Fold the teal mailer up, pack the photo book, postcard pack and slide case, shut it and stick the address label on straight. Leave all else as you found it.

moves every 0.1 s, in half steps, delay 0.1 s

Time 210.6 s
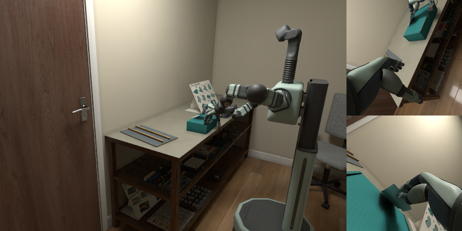C516 R558619687435567536441426532000t512533604i517543606m504542603r490539602e657600704 L558609587501600500559500419081t512511603i518411604m503411605r489410602e589543503

R514498491502490502500
R524500483503482505500e533502516
R528506486503486505500
R525514489501492504500
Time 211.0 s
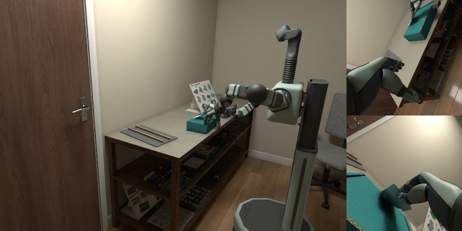C516 R561619685431565531440424526000t512533604i517543606m504542603r490539602e661600706 L558609587501600500559500419081t512511603i518411604m503411605r489410602e589543503

R521518490
R518520492
R512512494t500509497
hold
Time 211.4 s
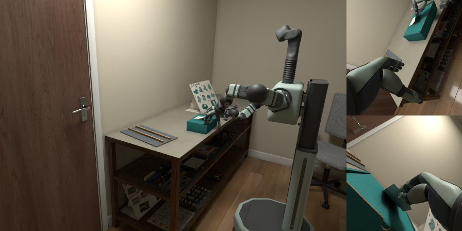C516 R565623683429564530441423525000t512533604i517543606m504542603r490539602e664602706 L558609587501600500559500419081t512511603i518411604m503411605r489410602e589543503

hold
hold
R506502499498496498500
R511506498499494496500
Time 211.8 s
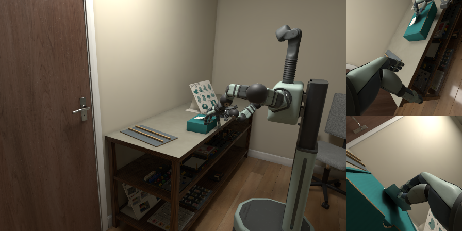C516 R565623683429564530441423525000t513533604i517543606m504542603r490539602e664603706 L558609587501600500559500419081t512511603i518411604m503411605r489410602e589543503

R513512497499496496500
R511514496499498496500
hold
R504502499498500500500
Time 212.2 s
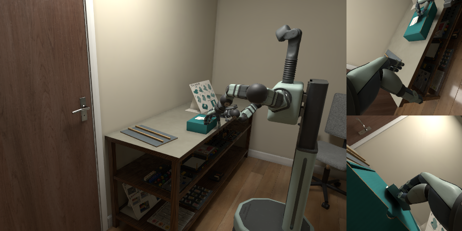C516 R567626682431567527437426524000t513533604i517543606m504542603r490539602e666602707 L558609587501600500559500419081t512511603i518411604m503411605r489410602e589543503

hold
R502498500
R502498500
hold
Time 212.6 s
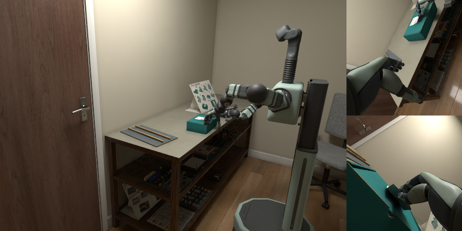C516 R567626682431567527437426524000t513533604i517543606m504541603r490539602e666602707 L558609587501600500559500419081t512511603i518411604m503411605r489410602e589543503

Rt500507497i500495498m500498499
R502500500t500502499i500498499m500499499
R502502500t500499500i500501500m500501500r500501500
hold
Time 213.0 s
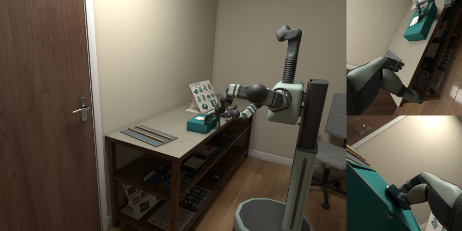C516 R567626682431567527438426524000t513533604i518543605m504542603r490539602e666602707 L558609587501600500559500419081t512511603i518411604m503411605r489410602e589543503

R502502500t500499500i500501500m500501500r500502500
Rt500499500i500501500m500502500r500502500
R506500499t500496500i500503500m500504500r500504500
R518498494t499492500i500509500m500508501r500508500
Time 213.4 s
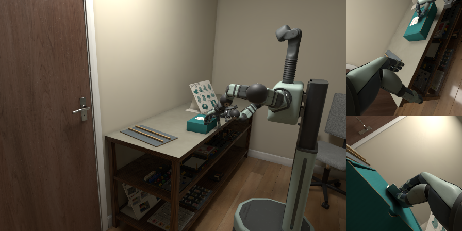C516 R567627682431567527437426524000t513531604i518544606m504543603r490541602e666602707 L558609587501600500559500419081t512511603i518411604m503411605r489410602e589543503

R529498490t499489500i500510500m500509502r500508500
R536498488t499490500r500509500
R534498487t499492500m499504501r500508501
R522498493t500496500m499502500
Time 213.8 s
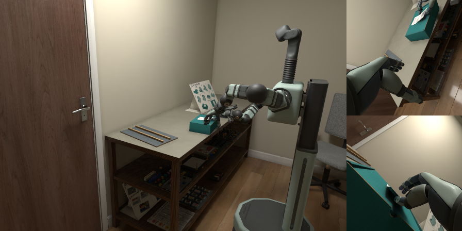C516 R572627680431567527437426524020t512521604i518554605m504552605r490551602e668603707 L558609587501600500559500419081t512511603i518411604m503411605r489410602e589543503

Rt500503500
Rt500505500m500501500
hold
R502498498
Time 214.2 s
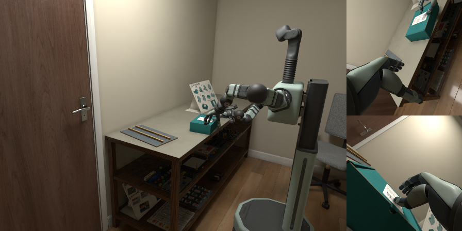C516 R574627680431567527437426524020t512522604i518555606m503554605r490555603e669604707 L558609587501600500559500419081t512511603i518411604m503411605r489410602e589543503

hold
R502496498t500501500i500498500m500499500r500498500
R502490500m500499500
R507482497t501506499i500496499r500495500
R529490480500494498500t500502500i500497500m500498500r500497500e516504504
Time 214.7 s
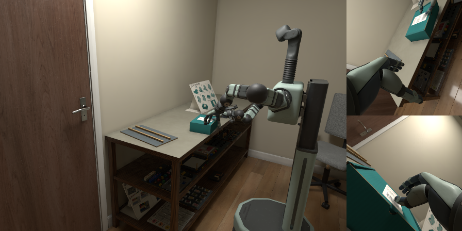C516 R574626680431567527437426524017t512524604i518553606m503553605r490553603e668603707 L558609587501600500559500419081t512511603i518411604m503411605r489410602e589543503

R549504464499490496500t500504500i500495500m500495500r500495500e533518499
R548526460499490496500i500496500e536530488
R533542464498492498500t500503500i500495500m500495500r500496500e530538476
R511556470t500504500i500495500m500495500r500494499e515540471
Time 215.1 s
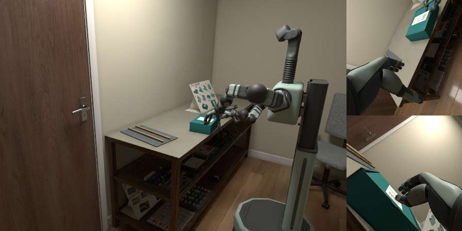C516 R581627674431569523434428521009t513528604i518549605m503550605r490549603e674607706 L558609587500600500559500419081t512511603i518411604m503411605r489410602e589543503

R495560476i500495500m500495500
R480546489t500504500i500495500m500495500
R469528503500502500500t500504500r500498500
R464510514502506502500t500504500
